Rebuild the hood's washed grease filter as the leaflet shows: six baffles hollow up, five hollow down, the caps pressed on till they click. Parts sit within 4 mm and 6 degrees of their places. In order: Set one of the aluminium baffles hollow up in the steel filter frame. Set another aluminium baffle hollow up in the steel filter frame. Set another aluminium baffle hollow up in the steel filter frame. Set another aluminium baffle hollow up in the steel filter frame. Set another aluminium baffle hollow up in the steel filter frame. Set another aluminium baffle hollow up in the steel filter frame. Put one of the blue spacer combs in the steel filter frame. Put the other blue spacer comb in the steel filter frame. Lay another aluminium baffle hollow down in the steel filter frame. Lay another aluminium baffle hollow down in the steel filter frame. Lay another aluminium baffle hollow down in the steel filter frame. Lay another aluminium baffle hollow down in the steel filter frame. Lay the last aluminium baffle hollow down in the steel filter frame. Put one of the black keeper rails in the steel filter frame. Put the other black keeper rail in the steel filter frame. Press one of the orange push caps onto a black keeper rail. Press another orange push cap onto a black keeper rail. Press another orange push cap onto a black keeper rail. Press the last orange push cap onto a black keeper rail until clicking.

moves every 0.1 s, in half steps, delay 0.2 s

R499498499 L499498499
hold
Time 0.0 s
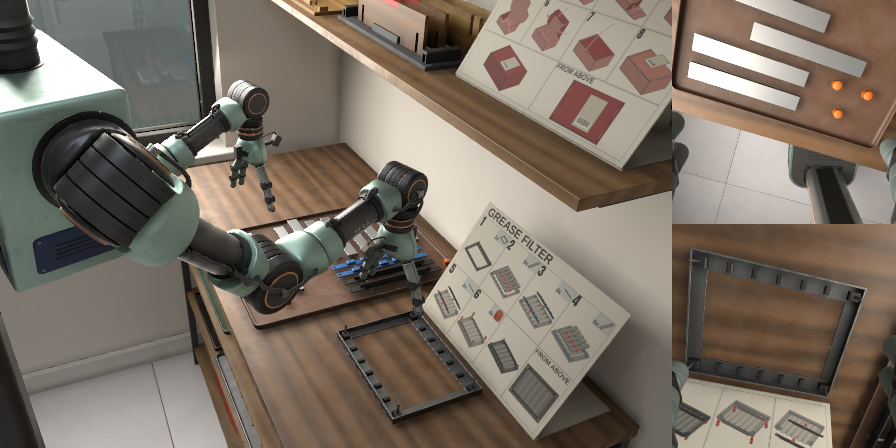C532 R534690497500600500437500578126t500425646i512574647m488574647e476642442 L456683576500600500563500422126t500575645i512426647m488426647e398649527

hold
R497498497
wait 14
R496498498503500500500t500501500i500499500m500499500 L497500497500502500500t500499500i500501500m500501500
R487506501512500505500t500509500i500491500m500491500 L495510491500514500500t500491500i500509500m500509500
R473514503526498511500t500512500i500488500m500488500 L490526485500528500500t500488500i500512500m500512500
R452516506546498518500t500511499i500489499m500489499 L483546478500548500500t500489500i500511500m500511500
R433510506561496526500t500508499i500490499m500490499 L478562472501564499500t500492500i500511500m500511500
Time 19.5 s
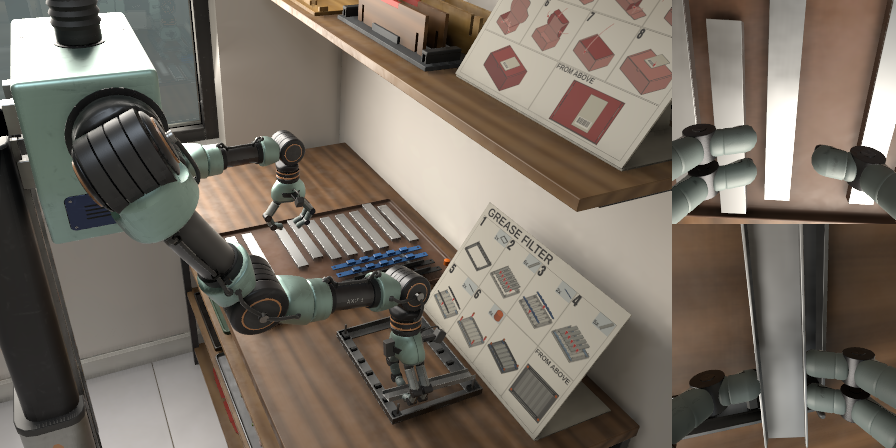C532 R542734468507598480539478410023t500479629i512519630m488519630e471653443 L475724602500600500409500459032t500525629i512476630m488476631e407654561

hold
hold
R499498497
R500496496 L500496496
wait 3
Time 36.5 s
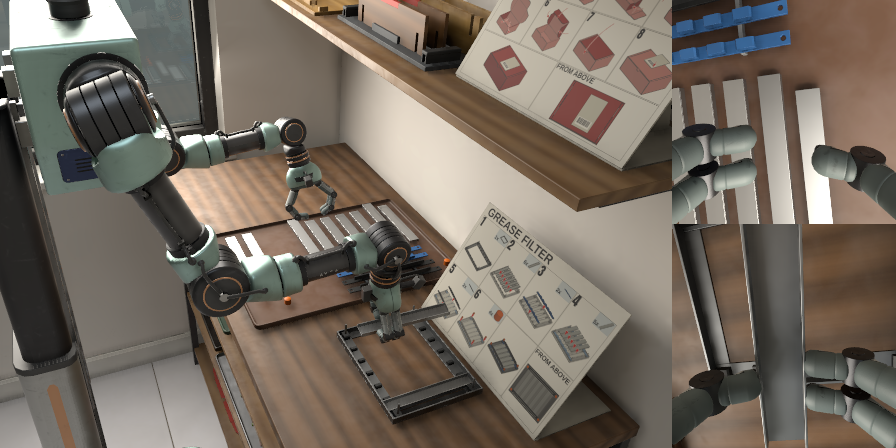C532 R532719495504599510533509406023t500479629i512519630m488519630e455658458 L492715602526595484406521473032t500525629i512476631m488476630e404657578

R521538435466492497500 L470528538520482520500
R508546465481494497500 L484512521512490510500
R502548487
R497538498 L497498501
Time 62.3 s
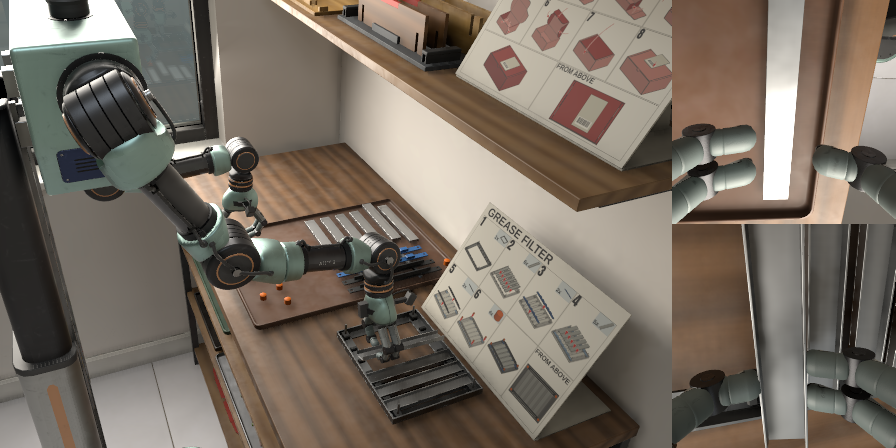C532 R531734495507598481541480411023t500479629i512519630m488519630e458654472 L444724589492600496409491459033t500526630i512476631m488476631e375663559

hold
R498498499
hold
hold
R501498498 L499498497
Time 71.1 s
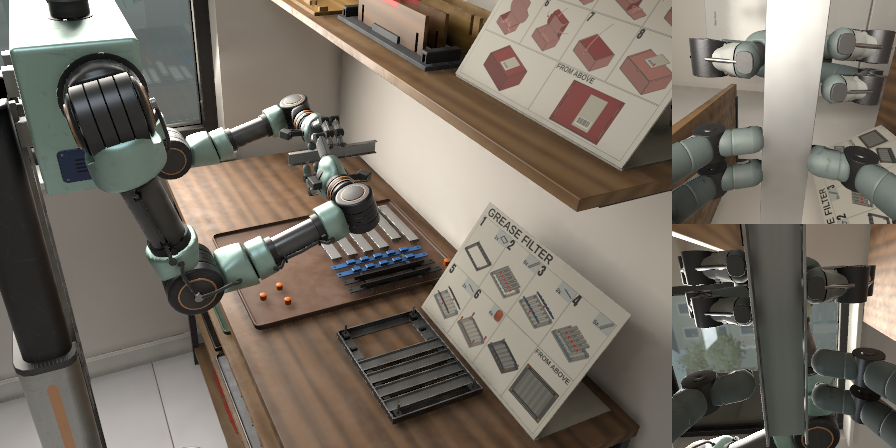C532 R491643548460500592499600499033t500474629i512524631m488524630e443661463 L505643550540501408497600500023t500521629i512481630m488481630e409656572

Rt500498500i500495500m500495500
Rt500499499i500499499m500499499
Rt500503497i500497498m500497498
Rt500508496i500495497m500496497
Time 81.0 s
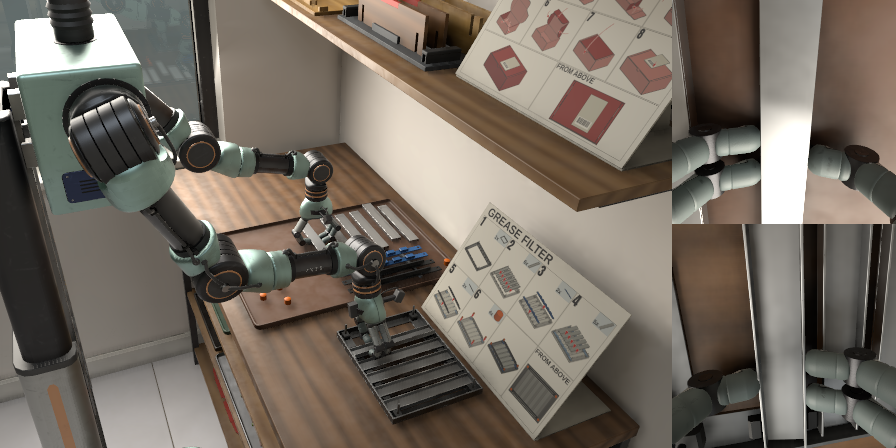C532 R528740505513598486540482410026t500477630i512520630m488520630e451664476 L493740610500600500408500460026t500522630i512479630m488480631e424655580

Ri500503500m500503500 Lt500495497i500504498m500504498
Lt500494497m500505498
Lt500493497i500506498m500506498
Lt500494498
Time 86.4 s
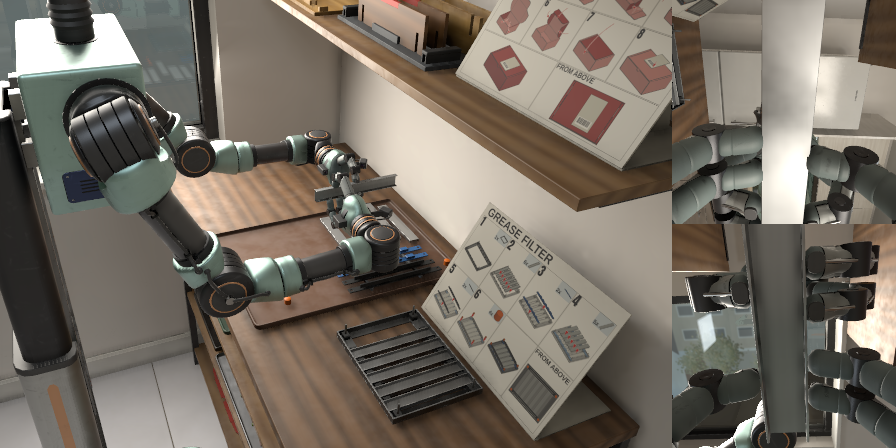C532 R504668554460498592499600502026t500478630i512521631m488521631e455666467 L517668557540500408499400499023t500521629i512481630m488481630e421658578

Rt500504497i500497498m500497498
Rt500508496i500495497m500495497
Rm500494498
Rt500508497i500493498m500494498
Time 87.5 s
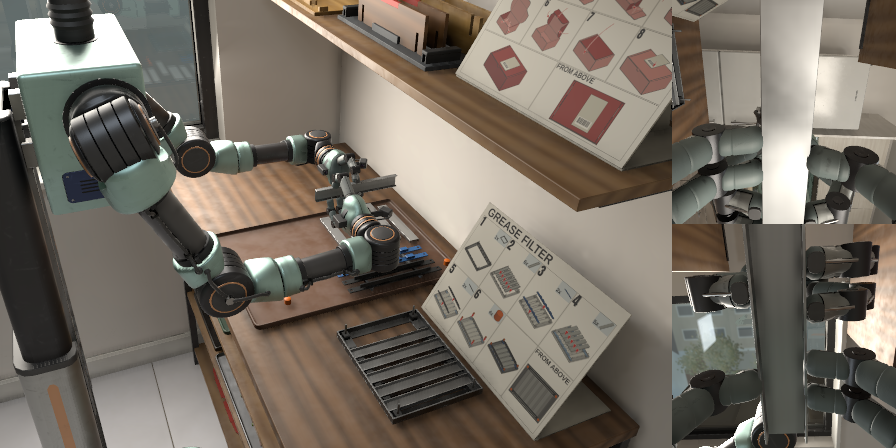C532 R504668554460498592499600502023t500479629i512519630m488519630e455666467 L517668556540500409499400499023t500521629i512481630m488481630e421658578

Lt500502500i500497500m500497500
Lt500503500i500496500m500496500
hold
hold
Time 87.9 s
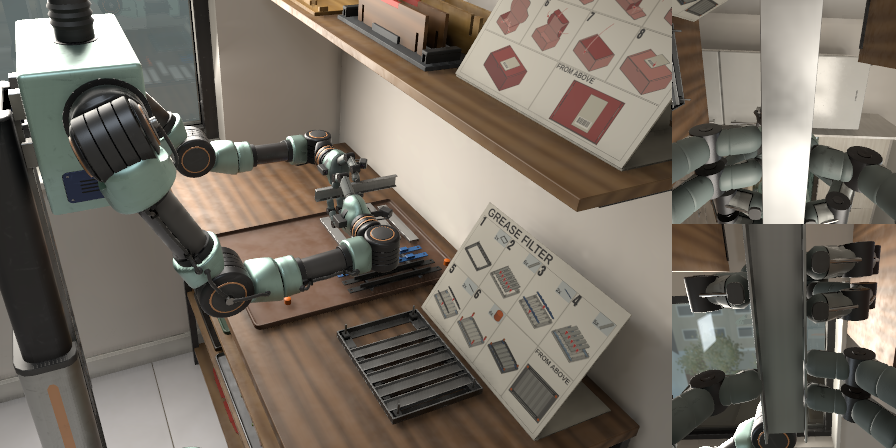C532 R504668554460498592499600502023t500479629i512519630m488519630e455666467 L517668556540500408499400499028t500524629i512479630m488479630e421658578

Li500499500m500498500
Li500499500
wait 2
L496498499
R498498496 L491498511
R500498493 L484498528
R502498489 L482496536
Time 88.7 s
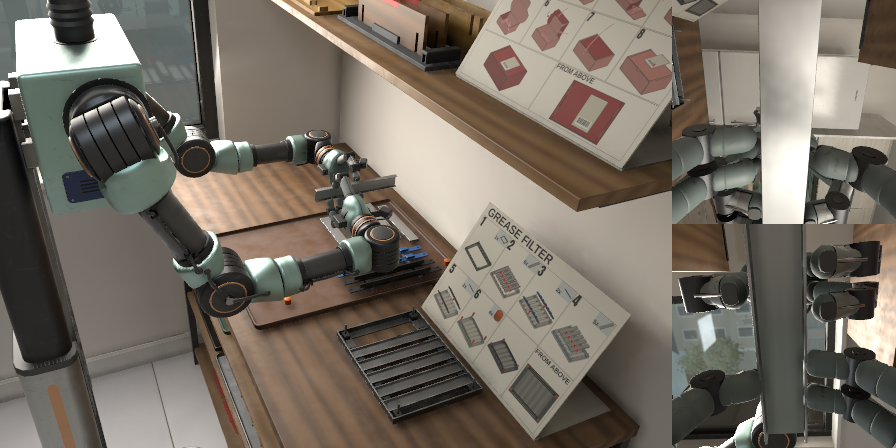C532 R504668554460498592499600502023t500479629i512519630m488519630e455666467 L517668557540500408499400499033t500526629i512476630m488475631e421658578

R502496489 L484496532
R501496491 L488498523
R500498493 L492498509
hold
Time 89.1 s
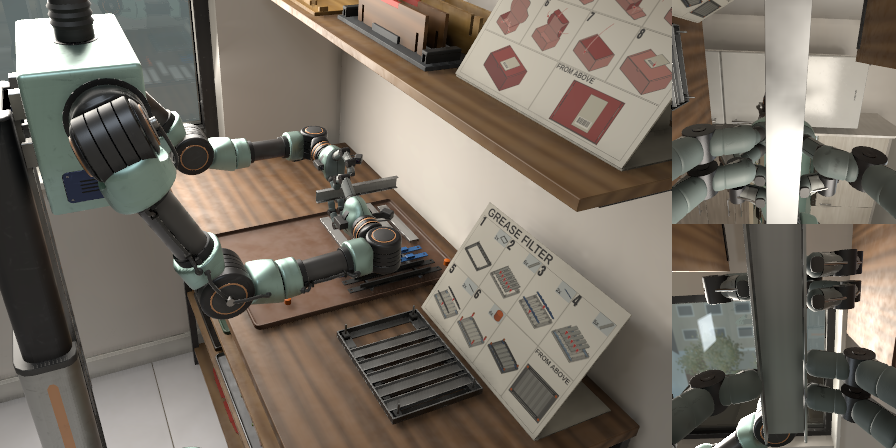C532 R505668552460498592499600502023t500479629i512519630m488519630e455666466 L514668563540500409499400499033t500526629i512476630m488475631e419658582

hold
hold
B499501504
Rt500507498i500493497m500493497 B495503516
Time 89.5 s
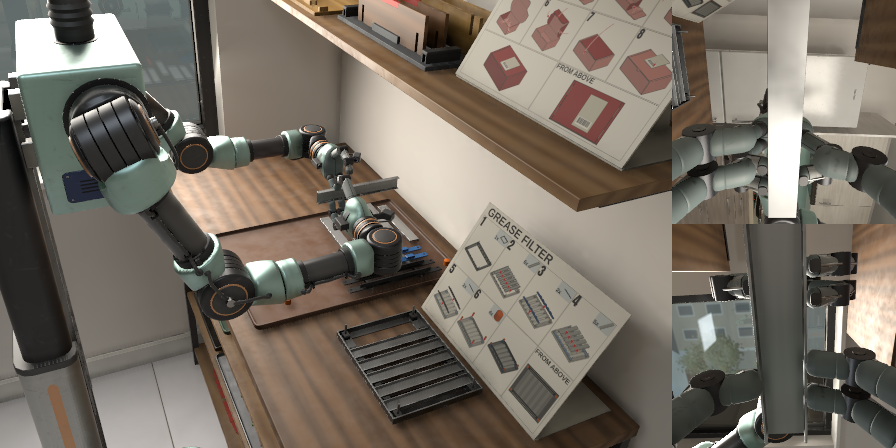C532 R505668552460498592499600502023t500479629i512519630m488519630e455666465 L514668564540500408499400499033t500526629i512476630m488475631e419658583

B489507532
B484510548
R488494503501498498500 B479512561
B477512567
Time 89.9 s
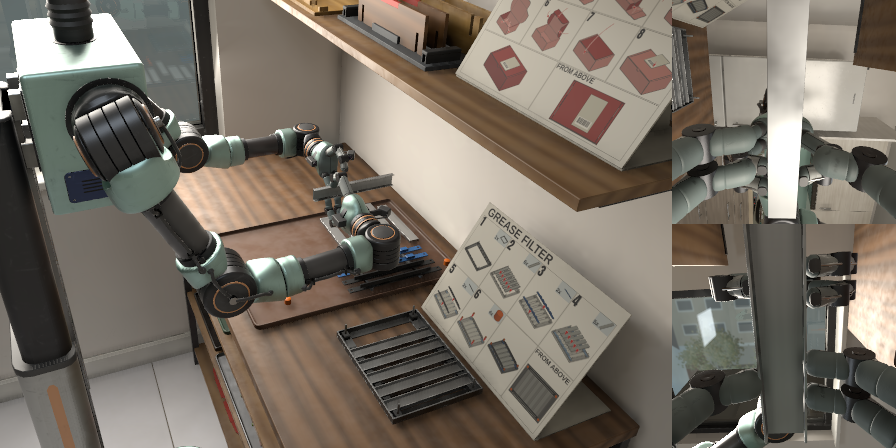C532 R501668557456498590498600502023t500479629i512519630m488519630e454666469 L509668570544500410499400499033t500526629i512476630m488475631e412658585

R494496500500500500500 B476513570
R500498497 B477513567
B480511560
B484509547
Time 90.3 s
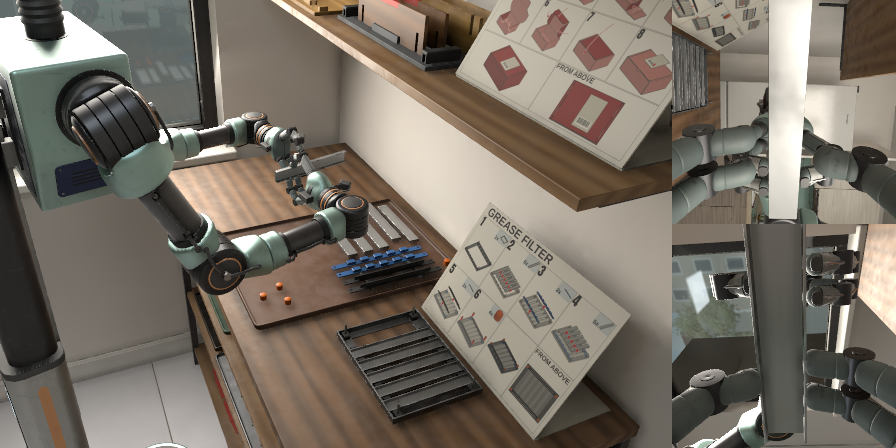C532 R476668579439498579499600502023t500479630i512519630m488519630e448666483 L481668593560500420499400499033t500526629i512476630m488475631e385658589

L505498496 B490506532
B495503516
B500501511
B501503521
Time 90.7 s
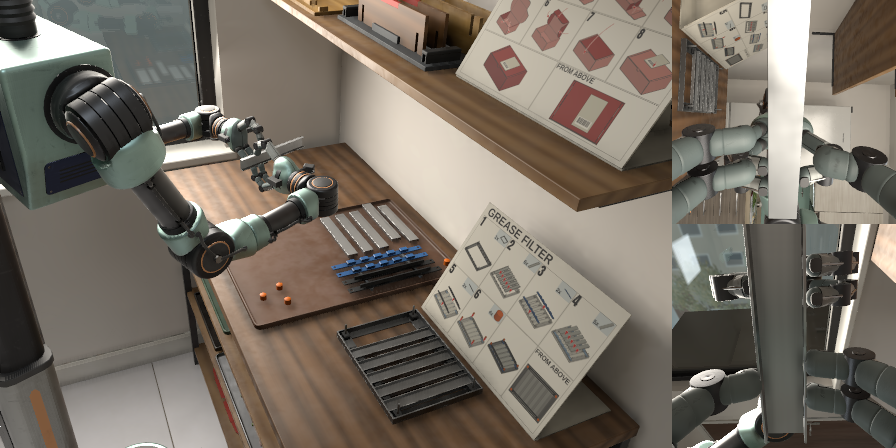C532 R455668591428498570498600501023t500479630i512519630m488519630e442665493 L459668606571500430499400499033t500526629i512476630m488475631e364657589

B502505538
B502508554
B502509565
B502510569
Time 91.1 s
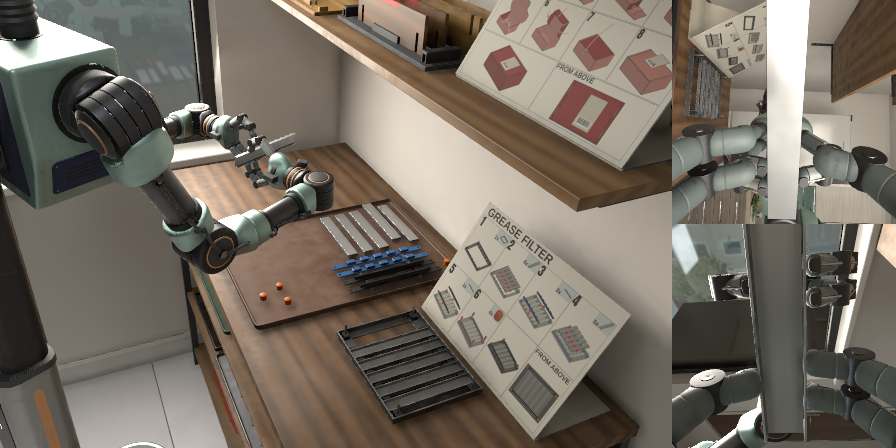C532 R450668597424497565498600501023t500479630i512519630m488519630e442665499 L453668613576501435500400499033t500526629i512476630m488475631e358657590

B502510569
B502510566
B502508556
B502506542
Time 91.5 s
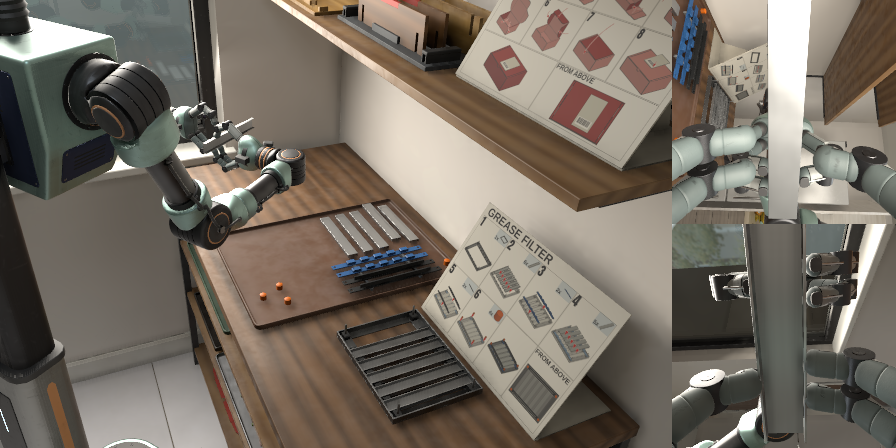C532 R425668616413498549498600501023t500479630i512519630m488519630e437666517 L425668631587500450499400499033t500526629i512476630m488475631e337658590

B501503525
hold
hold
hold
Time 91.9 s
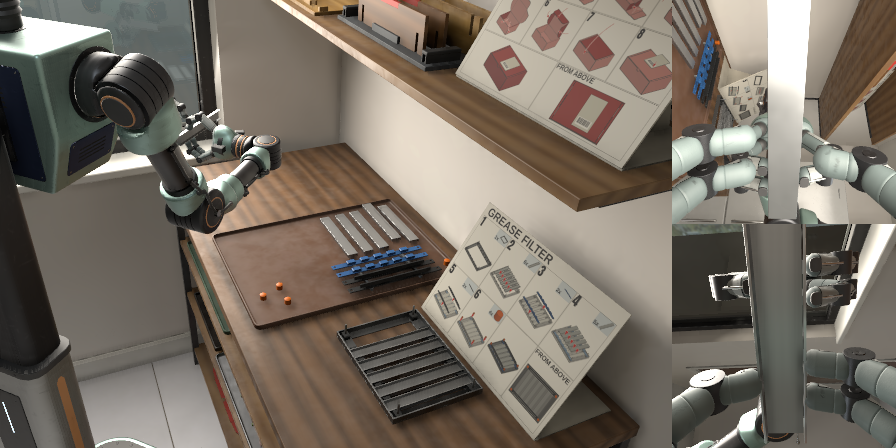C532 R408668625407498537498600500023t500479630i512519630m488519630e433665529 L406668641593500462499400499033t500526629i512476630m488475631e324658588

hold
hold
hold
R517508492511502487500 L490496494504498499500
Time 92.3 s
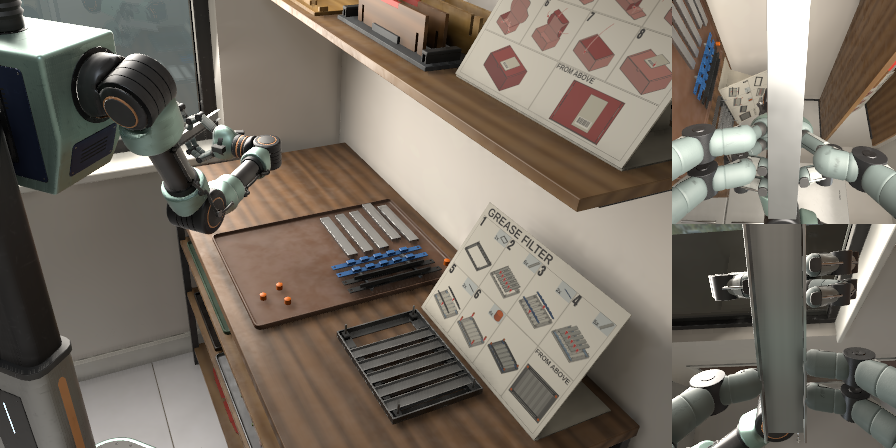C532 R409668625407498537498600501023t500479630i512519630m488519630e433665529 L406668640593500462500400499033t500526629i512476630m488475631e324658588

R539518483524506472500 L487492487508498498500
R569532472541508454500 L478488476514496497500
R590540463554506438500 L472482469518494496500
R602546454556502430500 L469482464518494496500
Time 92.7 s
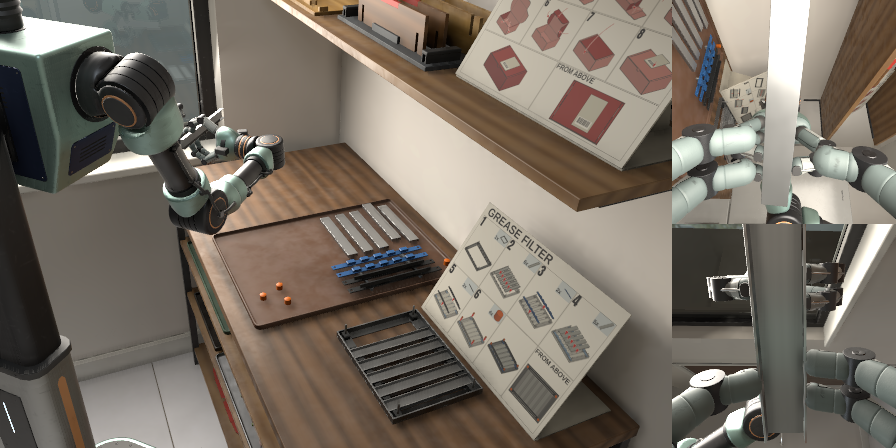C532 R414671623409506540512599512023t500479630i512519630m488519630e438666525 L404667639593501463499400495033t500526629i512476630m488475631e321660584

R609550448552498424500 L471482464516496496500
R616554443548490421500 L473484461515498494500
R619552438544484422500 L475484461513498495500
R624552431536480424500 L474484459512498497500
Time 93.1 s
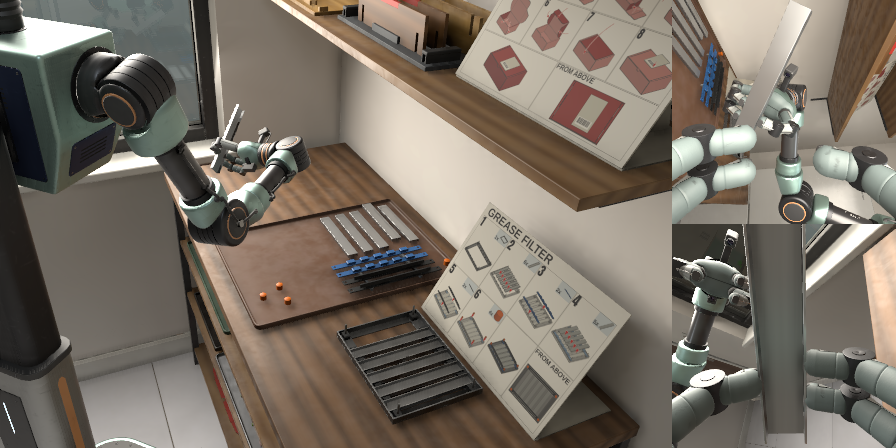C532 R433680615417530547551574542023t500479630i512519630m488519630e448666515 L399664633594503467497401484033t500526629i512476630m488475631e316665577

R618550426527476428500 L476484458510500498500
R619548419521472430500 L478486458509500496500
R618546415515468433500 L478486458509500496500
R614542414510466438500 L480486459508500498500
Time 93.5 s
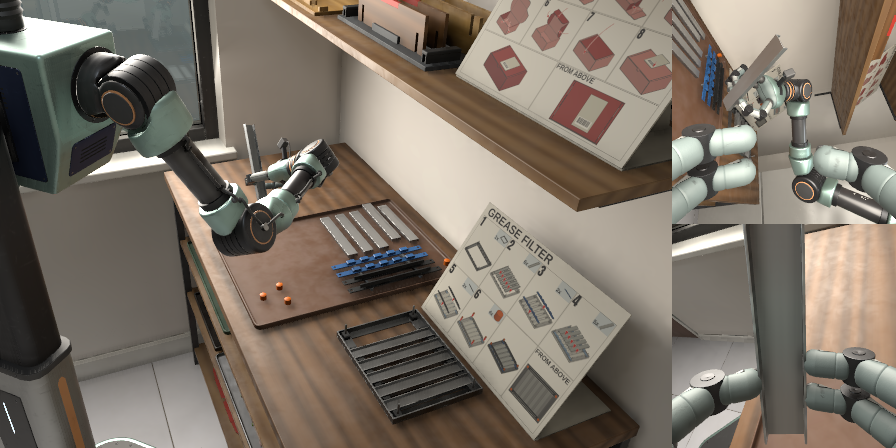C532 R459692602435558549571525565023t500479630i512519630m488519630e462661501 L394661625595504469496403475033t500526629i512476630m488475631e309668570

R613540410505464443500 L480488459508500498500
R608536409501464449500 L482488459505500497500
R602532409495464452500 L484488458505500497500
R603528404492462455500 L484488458505502497500
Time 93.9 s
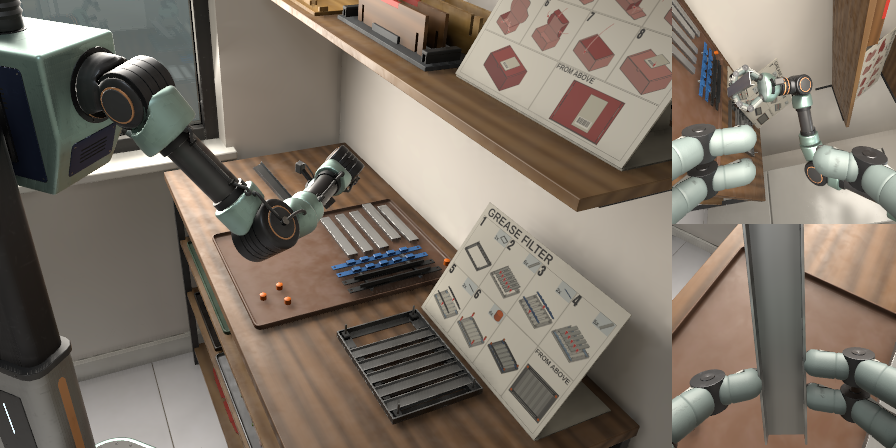C532 R485703583456580541556489582023t500479630i512519630m488519630e474652489 L390659617595504469494405469033t500526629i512476630m488475631e303670562

R601526403490460457500 L484488458
R598526401489460461500 L484488458503502497500
R600528399488458464500 L484488458
R599524395484456467500 L484488457503502497500
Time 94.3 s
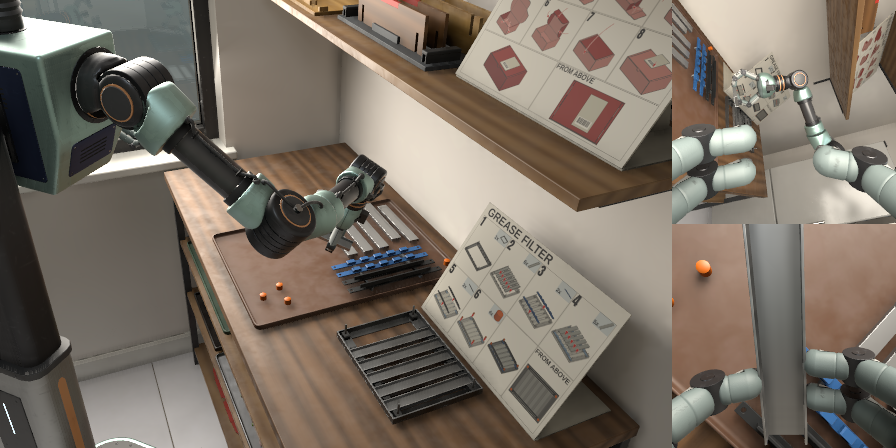C532 R510710561477594526521479595023t500479630i512519630m488519630e482641479 L387656607595504469492406466033t500526629i512476630m488475631e298671554

R598522398483454471500 L486488456
R597526406484454475500 L486488456502502498500
R595534414485454479500 L486488456502502498500
R577544431488460482500 L487488462
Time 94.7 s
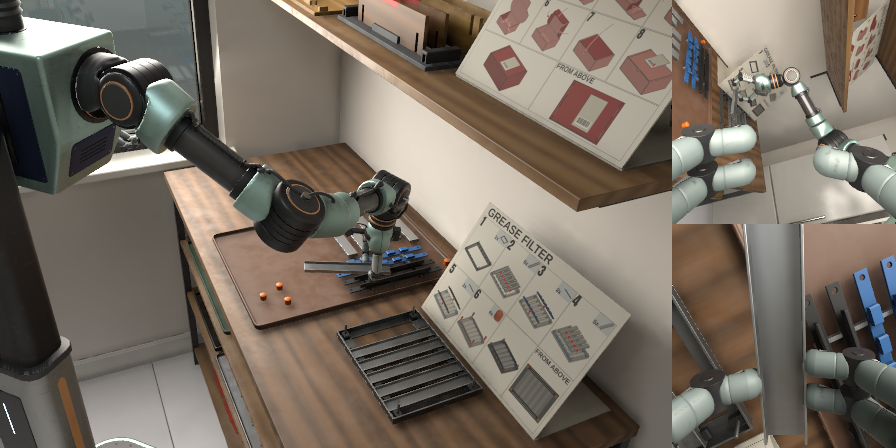C532 R529715542491599512491487599023t500479630i512519630m488519630e485636476 L385654599595503468491407464033t500526629i512476630m488475631e294671549

R554550449491468488500 L489490470502502498500
R522554472496482493500 L492494481
R506556490501492496500 L494496491500500498500
R498546500503498497500
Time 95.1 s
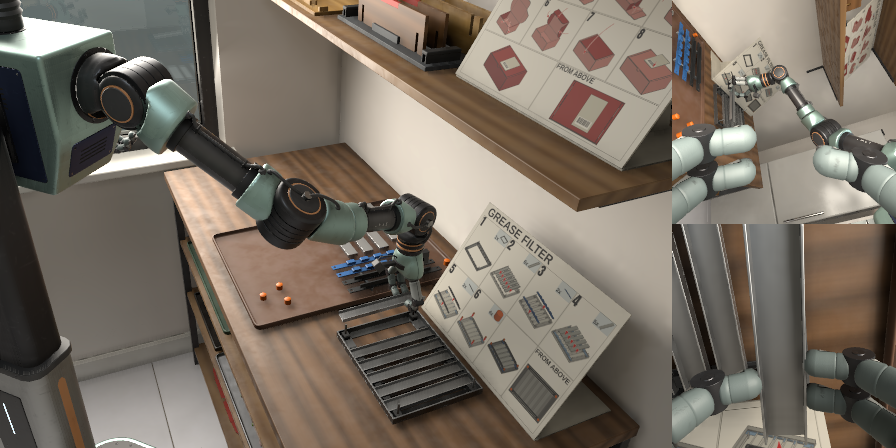C532 R546725526501600503462498592023t500479630i512519630m488519630e485639482 L383652591595503467490408463033t500526629i512476630m488475631e290670543

R497532503 L498500498
R496516501502500498500
hold
hold
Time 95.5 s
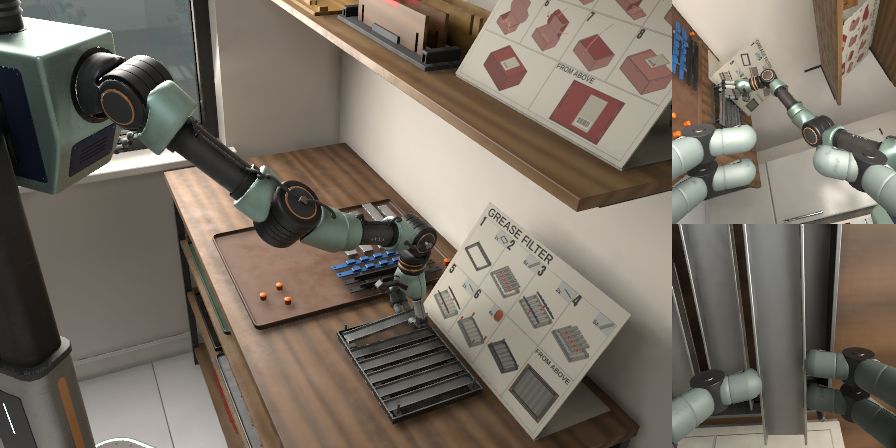C532 R548735525502600504458497591023t500479630i512519630m488519630e482643488 L382652591595502468489408463033t500526629i512476630m488475631e290670542

hold
hold
hold
L496498501
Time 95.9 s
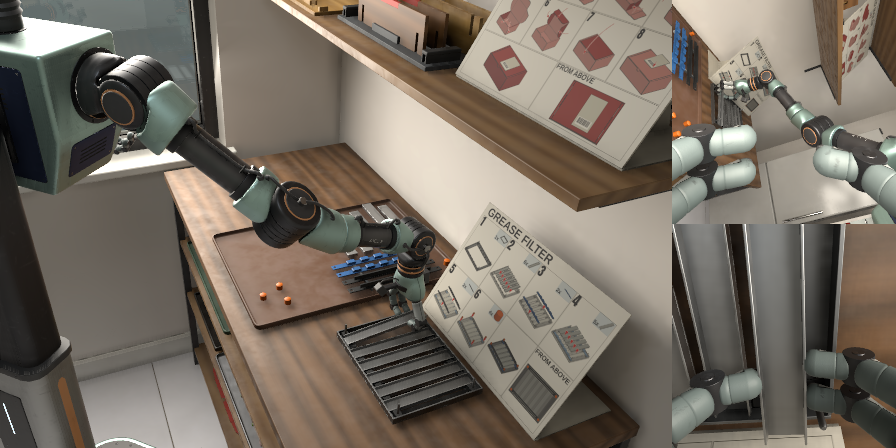C532 R548736525503600504458497591023t500479630i512519630m488519630e482644488 L383652590595502468489408463033t500526629i512476630m488475631e290670542

R496494501
hold
L496500499
hold
L496498499
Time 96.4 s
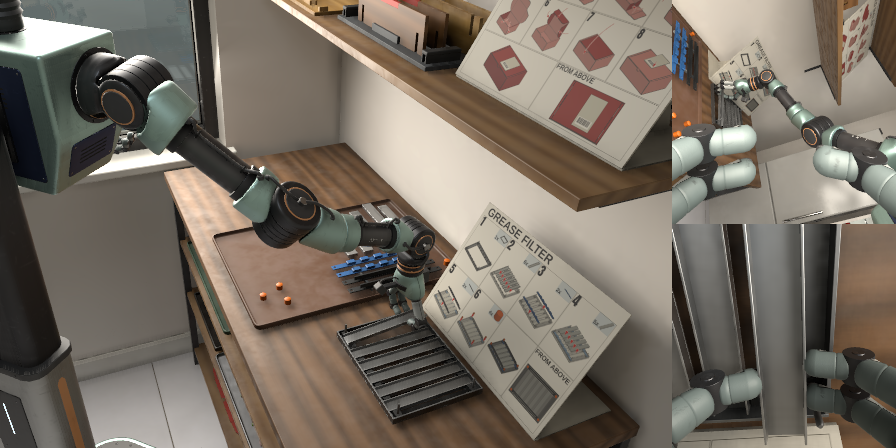C532 R547735526503600504458497591023t500479630i512519630m488519630e482644488 L382652591595502467489408463033t500526629i512476630m488475631e290670542

R498498498498500500500
R499500496497500503500
R499502496497502503500
R497506497
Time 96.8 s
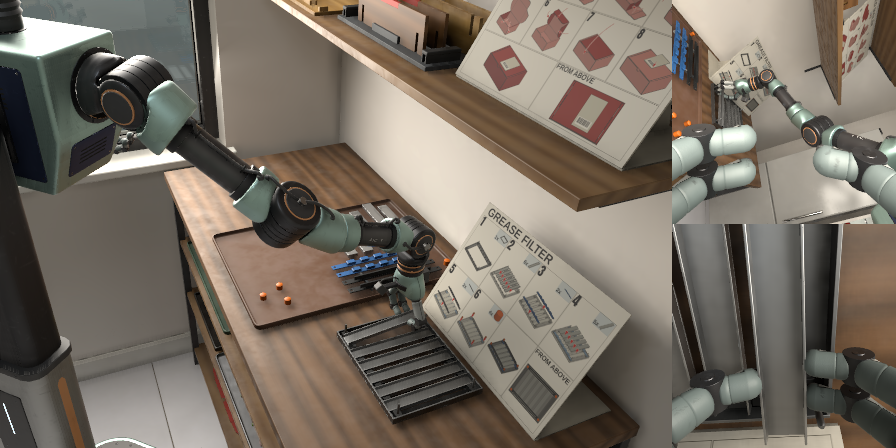C532 R547735525502600503458498591023t500479630i512519630m488519630e482644488 L382652591595502467489408463033t500526629i512476630m488475631e289670542

R495508497
R495506497500500498500
R495502497
R493500495
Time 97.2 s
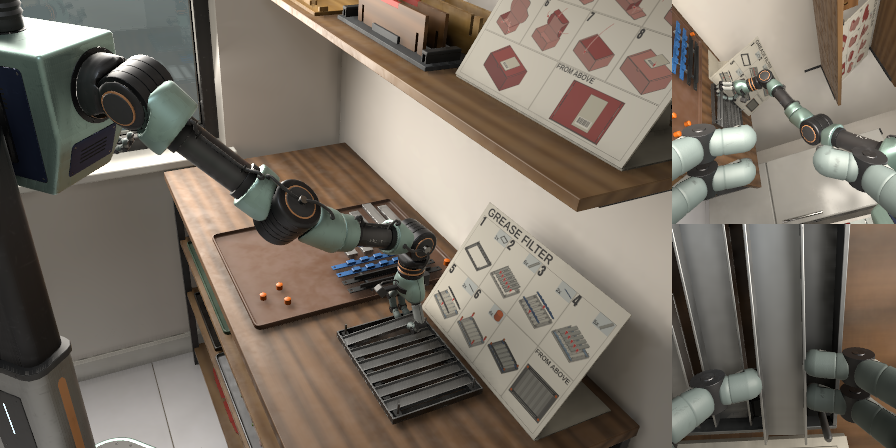C532 R547737525501600502459499591023t500479630i512519630m488519630e482644491 L382652591595502467489408463033t500526629i512476630m488475631e289670542

R493500497498500502500
R495500497497500505500
R496500499497500507500
R498500498497500505500
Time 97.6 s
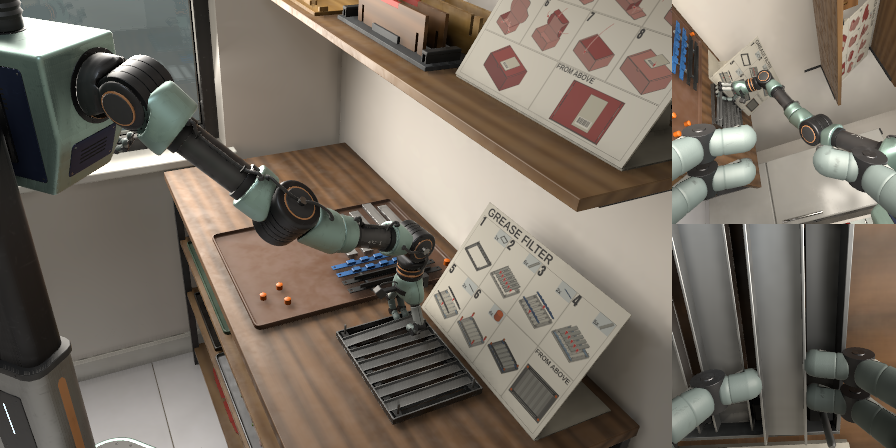C532 R547738524501600501459499591023t500479630i512519630m488519630e482645491 L382652591595502468489408463033t500526629i512476630m488475631e289670542

R496498501499500504500
R496498499
R498498498500500500500
hold
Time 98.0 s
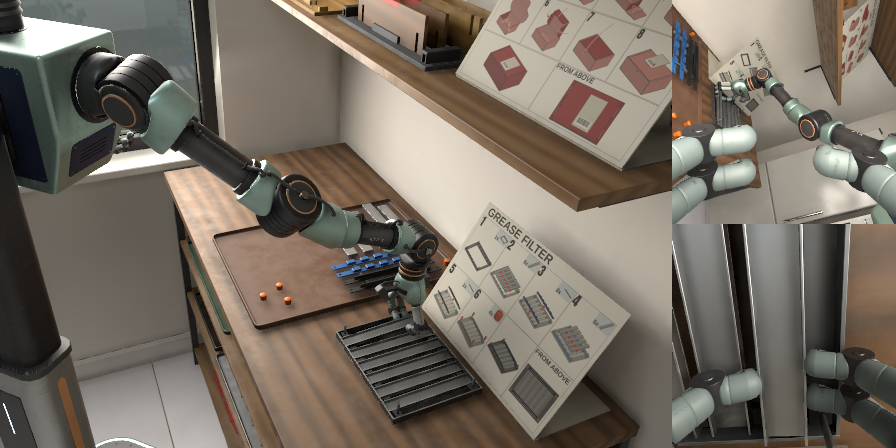C532 R547739524497600500459499591023t500479630i512519630m488519630e483644496 L382652591595502468489408463033t500526629i512476630m488475631e289670542

hold
Rt500504499i500496499m500497499
Rt500500499i500499500m500499500
Rt500498500i500501500m500501500
Rt500497500i500503500m500503500
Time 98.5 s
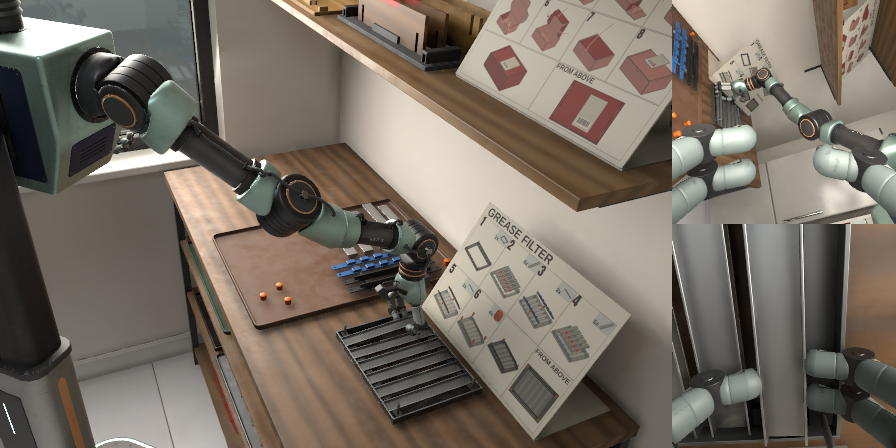C532 R547739524498600500459499591023t500479630i512519631m488519630e483644497 L382652591595502467489408463033t500526629i512476630m488475631e289670542

Rt500496500i500504499m500504499
hold
Rm500502500
Rt500497501i500501500
